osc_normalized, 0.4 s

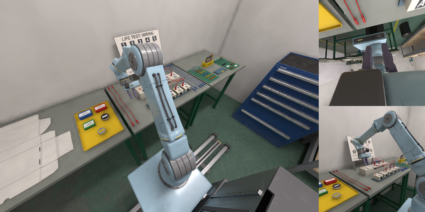R 517 -23 1022, -51 0 -86, 0 -100 0, 21. Base. Camera 3 137 1497, 54 -40 -74, -60 -80 0

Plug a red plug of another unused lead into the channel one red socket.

[-0.049, 0.212, -0.486, -0.001, 0.334, -0.001, 0.43, 0.000, 0.000, 0.000]
